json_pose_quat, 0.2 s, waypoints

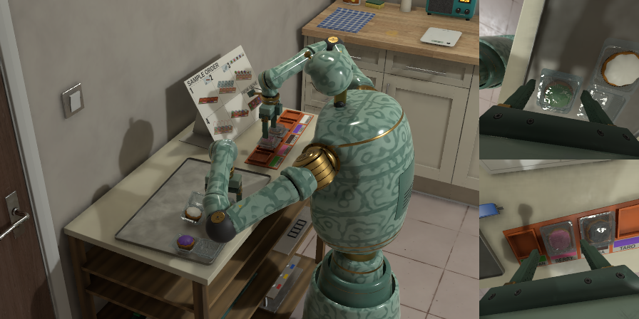R 448 -224 81, 0 0 -100, 8 -100 0, 79. L 402 234 36, 1 0 -100, 97 22 1, 88. Base. Camera -431 1733 1275, 39 -76 -53, -89 -45 -1
{"right": {"position": [0.448, -0.224, 0.081], "rotation": [0.002, 0.999, 0.038, 0.000], "gripper": 0.079}, "left": {"position": [0.402, 0.234, 0.036], "rotation": [0.004, 0.623, 0.782, 0.003], "gripper": 0.088}, "base": [0.000, 0.000, 0.000]}

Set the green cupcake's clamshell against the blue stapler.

{"left": {"position": [0.402, 0.234, 0.030], "rotation": [0.007, 0.624, 0.782, 0.001], "gripper": 0.071}}
